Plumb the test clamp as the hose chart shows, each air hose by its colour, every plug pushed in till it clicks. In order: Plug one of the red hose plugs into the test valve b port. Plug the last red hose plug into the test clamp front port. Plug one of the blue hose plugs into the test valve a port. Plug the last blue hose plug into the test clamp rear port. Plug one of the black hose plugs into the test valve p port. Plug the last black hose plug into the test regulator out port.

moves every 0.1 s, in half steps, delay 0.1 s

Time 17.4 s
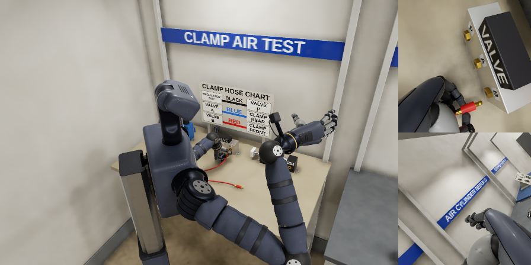C533 R584626457536503593591480465096t515488623i521606624m504606625r487607622l472604602e552693371 L525781607579561505557429458003t519468606i519444608m506455563r490457556l478458551e444750539

L492496523492494507500
L497496524
L505498517
L507500510
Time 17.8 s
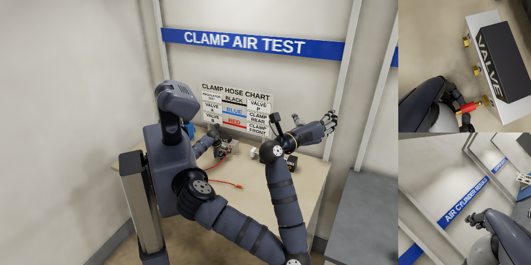C533 R584626457536503593591480465096t515488623i521606624m504606625r487607622l472604602e552693371 L524781611577563504560430462003t519468606i519444608m506455563r490457556l478458551e447749543

L506500506
L504498505
L501498504
Lt500497497i502509494
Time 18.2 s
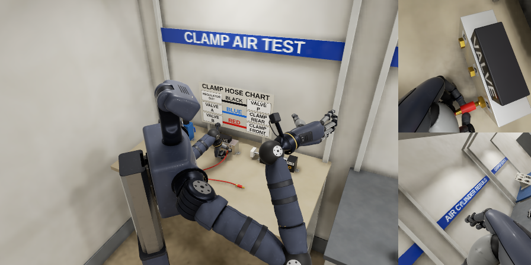C533 R584626456536503593591480465096t515488623i521606624m504606625r487607622l472604602e552693371 L525781612577564504560430462003t518468606i519444608m506455563r490457556l478458551e448749544

Lt500495496i502511493
Lt501492496i503513492
L504498505t501491496i502515491
L507496510t500490494i500516489
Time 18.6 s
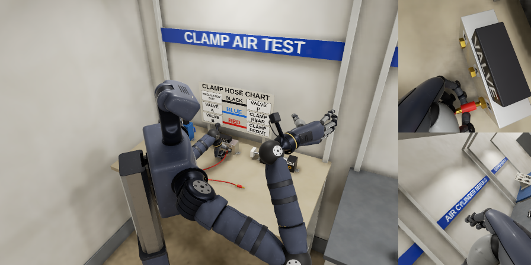C533 R584626457536503593591480465096t515488623i521606624m504606625r487607622l472604602e552693371 L525781613577564504560430462002t519467606i521444608m506455563r490457556l478458551e448749544

L508496514i503516490
L510496518
L510496520500498500500t502491495i503515491
L510494520
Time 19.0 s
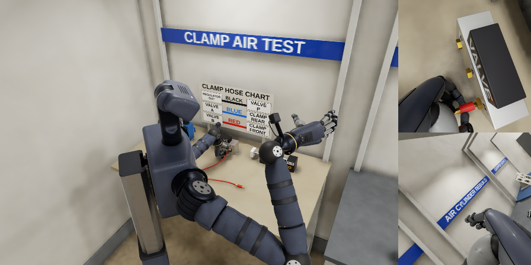C533 R583626456536503593591480465096t515488623i521606624m504606625r487607622l472604602e552693371 L526781614577564504560430463001t517466605i519444608m506455563r490457556l478458551e449748546

hold
Lt502490494i503516490
L508494519
hold
